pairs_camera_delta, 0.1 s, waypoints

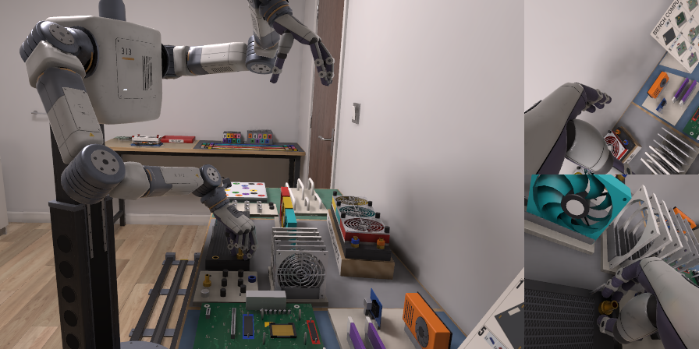R -60 215 1075, -3 98 22, 93 11 -35, 24, tips 14 28 124, 24 66 126, 6 66 125, -10 40 64, -22 39 56. L 82 -210 857, -3 97 22, -92 -12 37, 96, tips 15 12 123, 21 -106 124, 4 -106 125, -13 -107 122, -28 -104 102. Base. Camera 1299, 3 -97 -22

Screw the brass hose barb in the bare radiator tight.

R: position x=+0 y=+0 z=-1 rotation rx=+1.2 ry=-20.2 rz=-4.7 grip=-1 thumb thumb_x=-1 thumb_y=-1 thumb_z=+0 index index_x=+0 index_y=+0 index_z=+0 middle middle_x=+0 middle_y=+0 middle_z=+0 ring ring_x=+0 ring_y=+0 ring_z=+1 little little_x=+1 little_y=+0 little_z=+3 | L: position x=+0 y=+0 z=+0 | base forward=+0 left=+0 turn_left=+0.0
